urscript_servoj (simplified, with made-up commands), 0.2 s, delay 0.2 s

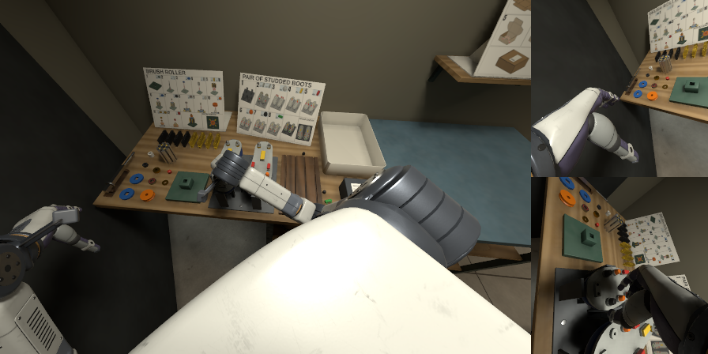R joints 11 16 -25 126 -9 -97 13, 485 -187 144, 7 -30 -95, 99 10 4, 26, tips 15 19 124, 15 76 125, 6 44 74, -10 41 66, -21 40 59. L joints 19 18 -10 135 12 -102 28, 497 198 253, 18 -9 -98, -98 -8 -18, 96, tips 15 12 123, 21 -106 124, 4 -106 125, -13 -107 122, -28 -104 102. Torso joints 817. Base. Head -40 54. Camera 106 -46 671, 45 -37 -81, -64 -77 0
right: servoj([0.1987, 0.2733, -0.4300, 2.1929, -0.1554, -1.6882, 0.2306])
right: rq_move(186)
right: set_thumb([0.015, 0.019, 0.124])
right: set_index([0.015, 0.076, 0.125])
right: set_middle([0.006, 0.044, 0.074])
right: set_ring([-0.010, 0.041, 0.066])
right: set_little([-0.021, 0.040, 0.059])
left: servoj([0.3290, 0.3152, -0.1749, 2.3526, 0.2129, -1.7837, 0.4802])
left: rq_move(0)
left: set_thumb([0.015, 0.012, 0.123])
left: set_index([0.021, -0.106, 0.124])
left: set_middle([0.004, -0.106, 0.125])
left: set_ring([-0.013, -0.107, 0.122])
left: set_little([-0.028, -0.104, 0.102])
set_torso([0.817])
set_base([0.000, 0.000, 0.0000])
set_head([-0.6895, 0.9479])

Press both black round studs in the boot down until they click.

right: servoj([0.2145, 0.3221, -0.3340, 2.1957, 0.1253, -1.6184, 0.0994])
right: rq_move(187)
right: set_ring([-0.010, 0.041, 0.065])
right: set_little([-0.021, 0.039, 0.060])
